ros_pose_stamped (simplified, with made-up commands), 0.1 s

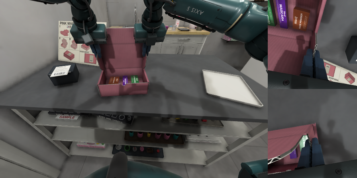R 557 -119 176, 42 0 -91, 2 -100 1, 2. L 564 94 176, 41 -1 -91, 7 100 2, 2. Camera 114 -11 330, 77 -10 -63, -12 -99 0
right_pose: {position: {x: 0.5573, y: -0.1187, z: 0.1761}, orientation: {x: 0.977, y: 0.009, z: 0.214, w: 0.003}}
right_gripper: {position: 0.0023}
left_pose: {position: {x: 0.5643, y: 0.0936, z: 0.1762}, orientation: {x: 0.039, y: 0.977, z: 0.002, w: 0.208}}
left_gripper: {position: 0.0023}

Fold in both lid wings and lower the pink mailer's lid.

right_pose: {position: {x: 0.5460, y: -0.1153, z: 0.1678}, orientation: {x: 0.962, y: -0.040, z: 0.269, w: -0.001}}
right_gripper: {position: 0.0003}
left_pose: {position: {x: 0.5536, y: 0.0912, z: 0.1678}, orientation: {x: -0.013, y: 0.964, z: -0.002, w: 0.267}}
left_gripper: {position: 0.0000}
